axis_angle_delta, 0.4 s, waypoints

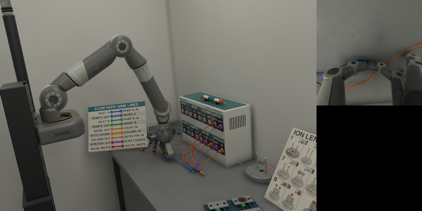R 577 -16 12, 0 7 -100, 2 100 7, 0, tips 0 -15 157, 30 104 172, 0 4 159, -30 102 173. Base. Camera 2 -1414 689, 36 90 -25, 91 -40 -11

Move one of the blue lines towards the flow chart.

position: -3.7 3.7 1.8; rotation: 0.01 0.05 1.00 7.9; gripper: 0.0; thumb: 0.0 0.6 -0.3; index: 0.0 -0.6 0.2; middle: 0.0 -1.0 -0.6; ring: 0.0 -0.4 0.2
base: 0.0 0.0 0.0
